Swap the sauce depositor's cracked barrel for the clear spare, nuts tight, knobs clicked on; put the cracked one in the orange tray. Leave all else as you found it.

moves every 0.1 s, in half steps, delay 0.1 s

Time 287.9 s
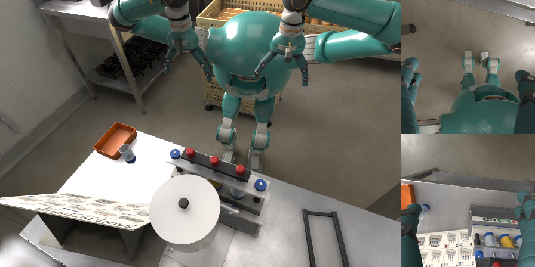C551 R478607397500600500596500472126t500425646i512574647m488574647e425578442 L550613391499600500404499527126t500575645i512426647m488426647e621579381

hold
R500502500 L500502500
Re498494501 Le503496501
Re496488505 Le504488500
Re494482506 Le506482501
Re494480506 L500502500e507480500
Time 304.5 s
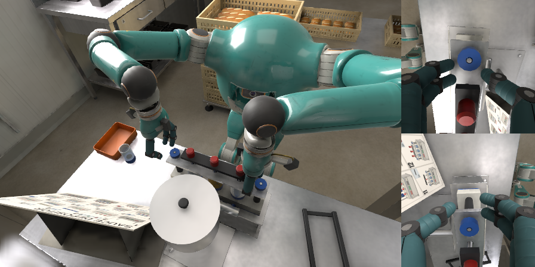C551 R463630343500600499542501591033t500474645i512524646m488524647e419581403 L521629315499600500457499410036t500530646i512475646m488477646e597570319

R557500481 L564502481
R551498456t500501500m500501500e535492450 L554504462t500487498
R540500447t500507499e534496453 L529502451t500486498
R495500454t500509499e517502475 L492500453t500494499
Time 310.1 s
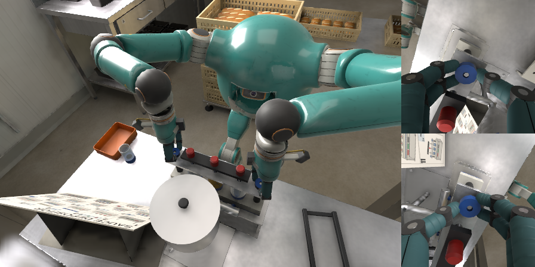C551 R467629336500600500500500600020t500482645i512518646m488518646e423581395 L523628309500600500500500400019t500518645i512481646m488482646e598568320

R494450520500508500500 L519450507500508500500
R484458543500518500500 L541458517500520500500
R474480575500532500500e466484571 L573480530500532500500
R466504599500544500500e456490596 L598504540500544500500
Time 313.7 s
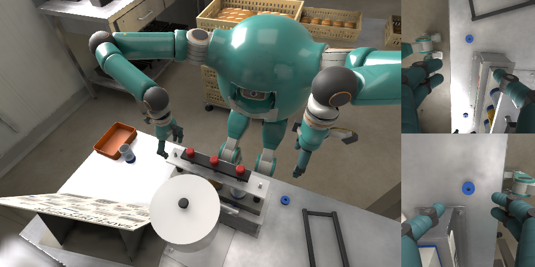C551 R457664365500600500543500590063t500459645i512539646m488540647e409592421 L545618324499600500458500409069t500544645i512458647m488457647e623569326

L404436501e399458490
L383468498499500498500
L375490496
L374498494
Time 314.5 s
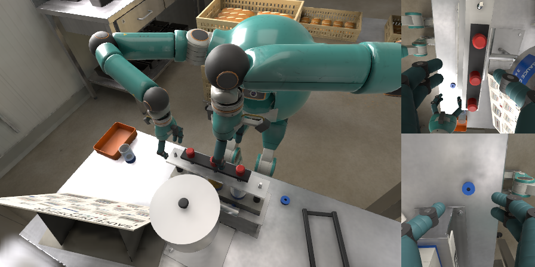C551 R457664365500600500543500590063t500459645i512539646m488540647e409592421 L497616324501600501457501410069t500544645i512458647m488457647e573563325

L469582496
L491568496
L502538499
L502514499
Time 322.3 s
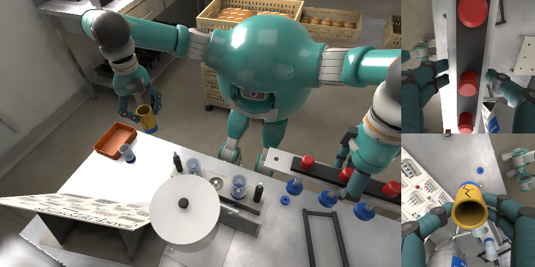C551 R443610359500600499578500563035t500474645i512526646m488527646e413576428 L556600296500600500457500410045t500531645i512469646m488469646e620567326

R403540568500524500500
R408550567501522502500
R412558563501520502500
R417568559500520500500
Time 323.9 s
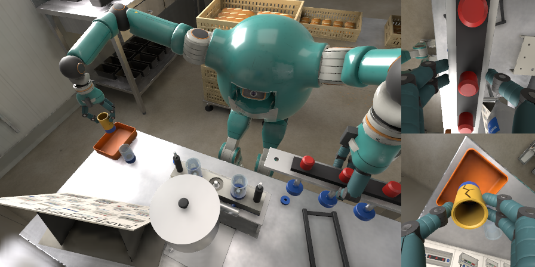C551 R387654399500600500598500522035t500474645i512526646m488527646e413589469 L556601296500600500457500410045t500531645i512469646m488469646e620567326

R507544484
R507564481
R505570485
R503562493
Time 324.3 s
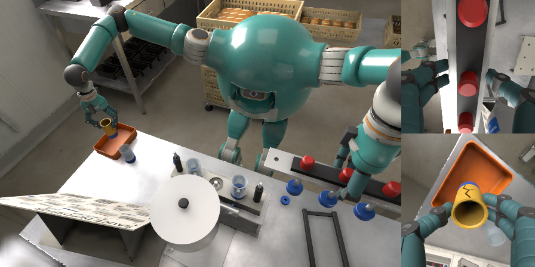C551 R388667395500600500598500522035t500474645i512526646m488527646e412589464 L556601296500600500457500410045t500531645i512469646m488469646e620567326

R502546499
R500524500
hold
hold
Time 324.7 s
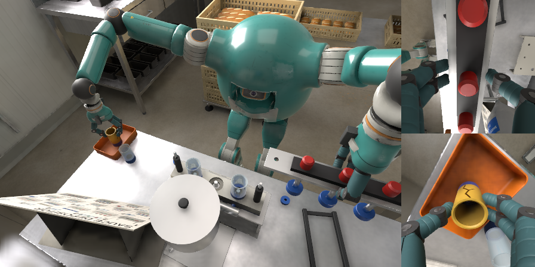C551 R388673395500600500598500522035t500474645i512526646m488527646e411590462 L556601296500600500457500410045t500531645i512469646m488469646e620567326

hold
R501502502t500512497i500491498m500490498
Rt500501500i500499500m500499500
Rt500498500i500502500m500501500
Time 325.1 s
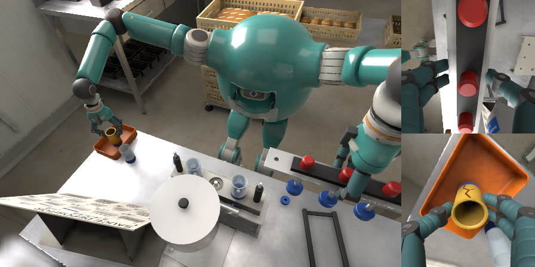C551 R389673395499600500598501522037t500473645i512527646m488528647e411590462 L556601296500600500457500410045t500531645i512469646m488469646e620567326

R498498501t500498500i500503500m500503500
R498472501t500497500i500504500m500504500
R503440498t500492500i500508500m500508500
R519422478500492500500t500488500i500511500m500511500 Lt500462484m500533487
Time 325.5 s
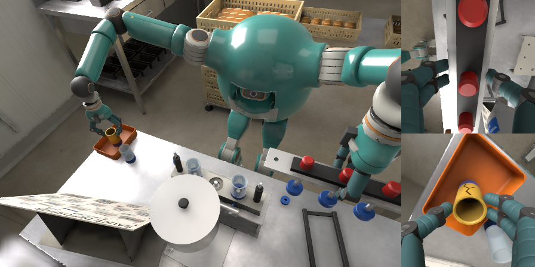C551 R389667395500600500598500522045t500469645i512531646m488531647e411589464 L556601296500600500457500410045t500531645i512469646m488469646e620567326

R538424455500482500500m500509500
R560460429500472500500m500505500
R571496413500466500500
R566512421502468499500 L500496500
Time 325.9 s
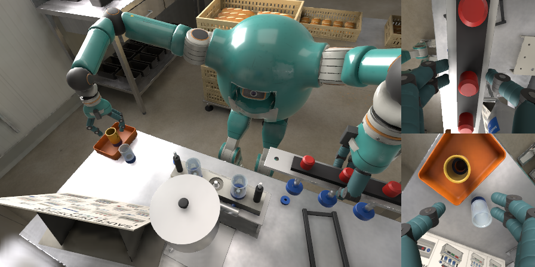C551 R400658380499600500592501540063t500459645i512539646m488539647e409589455 L556601296500600500457500410045t500531645i512469646m488469646e620567326

R550512440500476500500
R527506469499488498500
R509502492499496498500
hold
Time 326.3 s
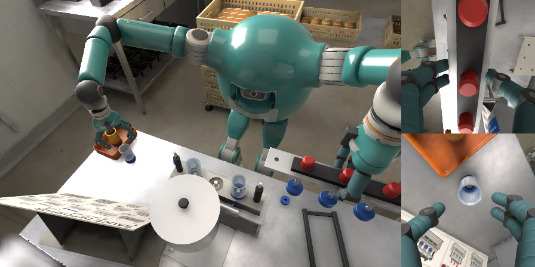C551 R407659372500600500587500550063t500459645i512540646m488539647e408589447 L556601296500600500457500410045t500531645i512469646m488469646e620567326

hold
hold
hold
R500528500t500505500i500495500m500495500
R501556502
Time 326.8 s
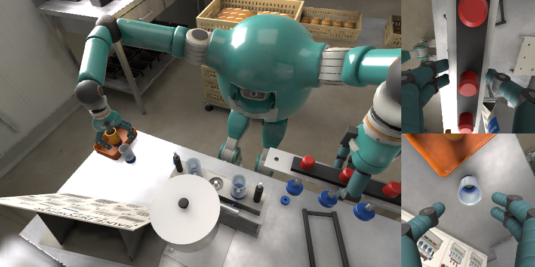C551 R407660372500600500587500550063t500459645i512540646m488539647e408590446 L556601296500600500457500410045t500531645i512469646m488469646e620567326

R499568503m500495500
R499562503t500505500i500495500m500495500e498506489
R501538502t500505500i500495500m500495500
Ri500495500m500495500
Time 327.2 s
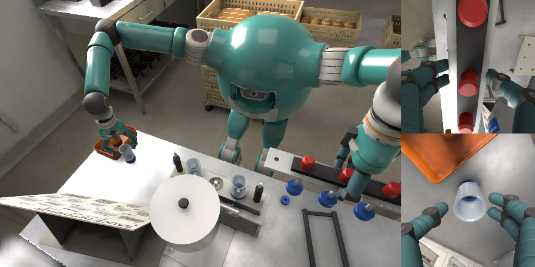C551 R407674373500600500586500550050t500466645i512533646m488533647e407591444 L556601296500600500457500410045t500531645i512469646m488469646e620567326

Rt500505500i500495500m500495500
Rt500505500i500495500m500495500
Ri500495500m500495500
Rt500504500i500495500m500495500
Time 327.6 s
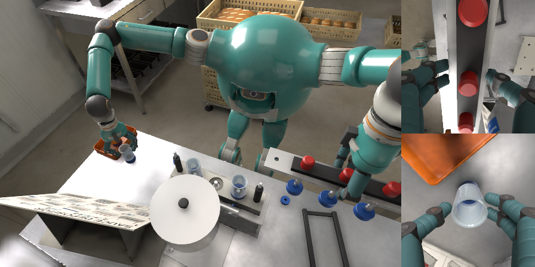C551 R407674373500600500586500550041t500471645i512529646m488528647e407591444 L556601296500600500457500410045t500531645i512469646m488469646e620567326

Rt500499500i500495500m500495500
R498496501t500505499i500497499m500497499
R498472501t500514496i500491498m500491497
R500442500t500524492i500486496m500485495
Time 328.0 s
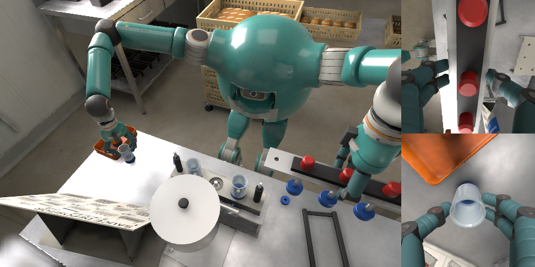C551 R407670373500600500587500550036t500472645i512526646m488526646e407591445 L556601295500600500457500410045t500531645i512469646m488469646e620567326

R501410502t500524491i500484495m500483494
R501388502t500524491i500482494m500481494
R499378503
R501378502
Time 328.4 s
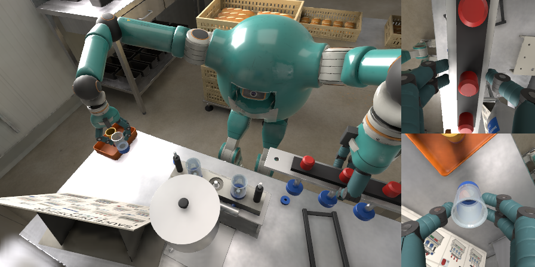C551 R407649373500600500587500550035t500474645i512526646m488525646e408588448 L556601296500600500457500410045t500531645i512469646m488469646e620567326

R506378499
R515378493e505474478
R532386483501498502500e506470461
R552398470501494502500e508468448
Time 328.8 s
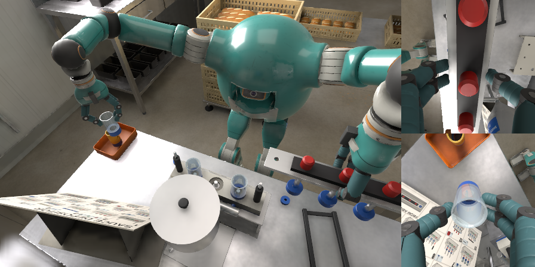C551 R412620370500600500586500551035t500474645i512526646m488525646e410583444 L556601296500600500457500410045t500531645i512469646m488469646e620567326

R573422459500484500500e510468437
R590444448500476500500e515468429
R601468443502476499500e519470422
R607486440502476499500
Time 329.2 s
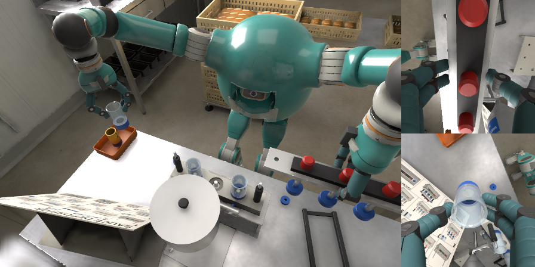C551 R433609358500600500577500564035t500474645i512526646m488525646e413576429 L556601296500600500457500410045t500531645i512469646m488469646e620567326

R607496437500478500500
R605500439500478500500
R607500440499478498500e541478418
R607500440499478498500e548478418
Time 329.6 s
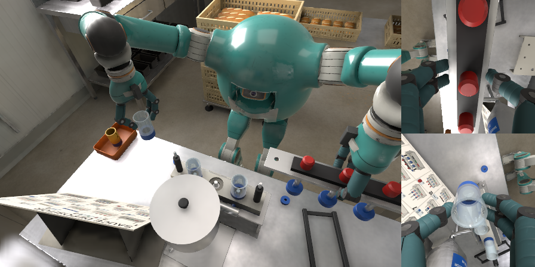C551 R456609344500600500565500576035t500474645i512526646m488525646e420571410 L556601296500600500457500410045t500531645i512469646m488469646e620567326

R608498439499478498500e556484416
R607500437499478498500e563488413
R605500439500480500500e571490418
R605500439498480501500e577492423
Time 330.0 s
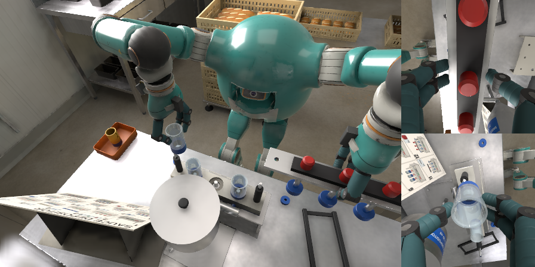C551 R480609331500600501552499585035t500474645i512526646m488525646e434568392 L556601296500600500457500410045t500531645i512469646m488469646e620567326

R601516443497480499500e574502430
R589536449499482498500e563514442
R554576469499488498500e528532459
R519602488e492544479
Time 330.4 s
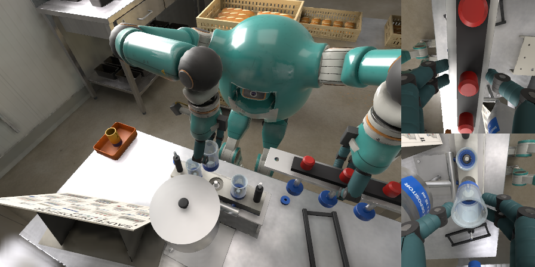C551 R495618322500600501542500591035t500474645i512526646m488525646e447571378 L556601295500600500457500410045t500531645i512469646m488469646e620567326

R500596500e479540492
R497570502
R499538503
hold
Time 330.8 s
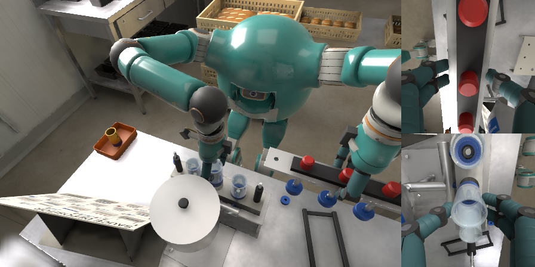C551 R495634322500600500542500591035t500474645i512526646m488525646e444578377 L556601296500600500457500410045t500531645i512469646m488469646e620567326

hold
hold
hold
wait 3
R499512503
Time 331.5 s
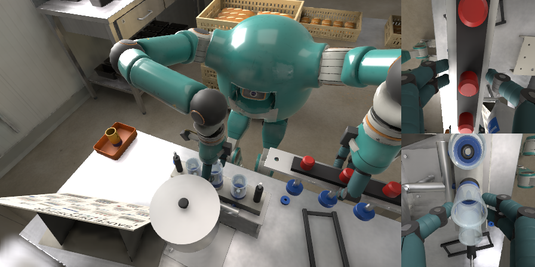C551 R495634322500600500542500591035t500474645i512526646m488525646e443578377 L556601296500600500457500410045t500531645i512469646m488469646e620567326

R500526504
R499534503
R499530503
R501518502
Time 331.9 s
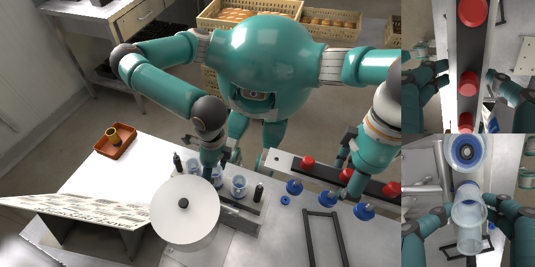C551 R495641323500600500542500591035t500474645i512526646m488525646e442581376 L556601296500600500457500410045t500531645i512469646m488469646e620567326

hold
hold
hold
R498500501t500512497i500490498m500490498
R498502501t500501500i500499500m500499500
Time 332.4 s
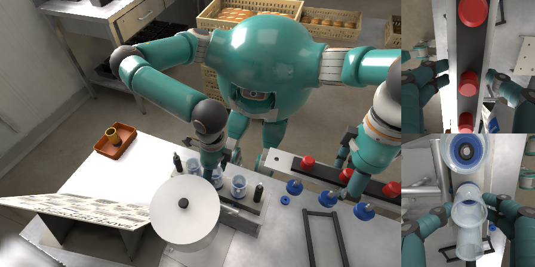C551 R495641323500600500542500591035t500474645i512526646m488526646e442582376 L556601296500600500457500410045t500531645i512469646m488469646e620567326

Rt500498500i500502500m500501500
R500498500t500498500i500503500m500503500
R500474500t500497500i500504500m500504500
R499444503t500492500i500508500m500509500e507472507
